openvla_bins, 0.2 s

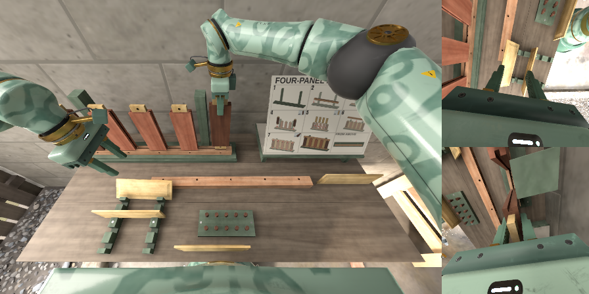R -2 -131 515, 0 63 78, 0 -78 63, 24. L -285 45 413, 29 59 75, 0 79 -62, 46. Base. Head 0 51. Camera 600, 0 -62 -78

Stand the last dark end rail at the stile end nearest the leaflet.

128 131 131 128 128 128 0 128 128 128 128 128 128 106 128 128 128 128 128
